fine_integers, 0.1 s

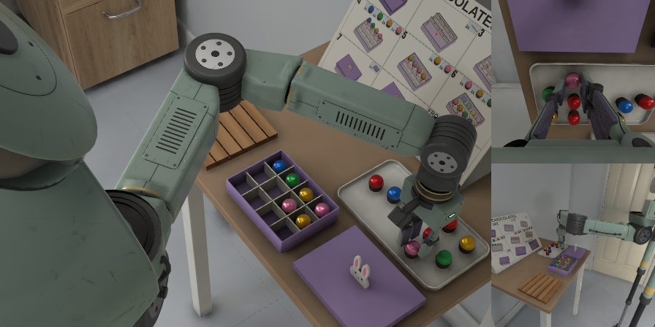R 725 -78 39, 0 0 -100, -1 100 0, 25. Base. Camera 99 -472 1054, 36 53 -76, 82 -57 0
72541,-7815,3903,-112,31409,53,2534,0,0,0

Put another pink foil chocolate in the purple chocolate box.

72463,-7578,5303,-114,31408,53,2341,-20,10,0
